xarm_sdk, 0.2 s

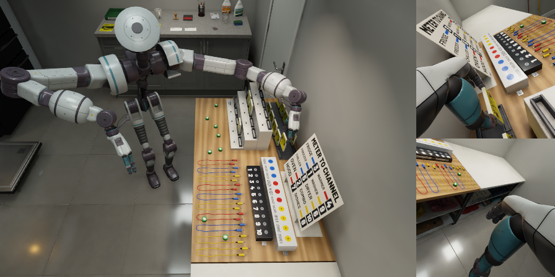R 579 -308 1097, 0 0 -100, 100 0 0, 119, tips 21 -14 152, 30 130 154, 6 130 155. L 815 611 1026, -5 -12 -99, -89 46 -2, 45, tips 21 -13 153, 21 -102 154, 9 -55 80. Base. Camera 1521 -386 2194, -58 35 -73, 51 86 1
right.set_servo_cartesian([578.5, -307.6, 1097.4, 180.0, 0.0, 89.9])
right.set_gripper_position(850)
right.move_thumb(21.3, -13.6, 151.9)
right.move_index(30.0, 129.6, 153.6)
right.move_middle(5.7, 130.2, 154.5)
left.set_servo_cartesian([814.6, 610.5, 1026.1, -179.1, -7.4, -117.5])
left.set_gripper_position(318)
left.move_thumb(21.4, -13.2, 153.3)
left.move_index(21.0, -101.6, 154.4)
left.move_middle(8.7, -54.8, 80.0)
base.move(0.0, 0.0, 0.0)

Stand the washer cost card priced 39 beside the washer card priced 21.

right.set_servo_cartesian([578.5, -307.8, 1097.1, 180.0, 0.0, 89.9])
left.set_servo_cartesian([812.6, 609.6, 1084.3, -179.2, -7.4, -117.5])
left.set_gripper_position(211)
left.move_thumb(22.5, -32.8, 151.3)
left.move_index(23.2, -81.9, 152.5)
left.move_middle(8.7, -55.7, 78.1)
base.move(0.1, 0.0, 0.0)
